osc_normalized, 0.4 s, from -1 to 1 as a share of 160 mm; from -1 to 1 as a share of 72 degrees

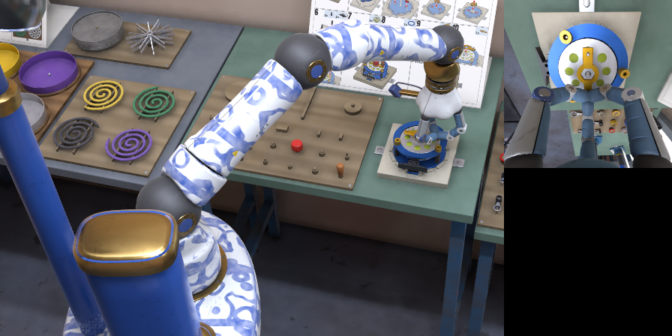R 418 -495 59, 3 1 -100, 69 -73 1, 0, tips 0 -7 132, 7 4 132, -8 4 131. Base. Camera -878 -301 1317, 69 11 -71, 5 -99 -10

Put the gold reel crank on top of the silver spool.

[-0.001, -0.001, -0.015, 0.000, 0.000, 0.000, 0.99, 0.000, 0.000, 0.000, 0.000, 0.000, 0.000, 0.003, 0.006, 0.001, 0.000, 0.000, 0.000]
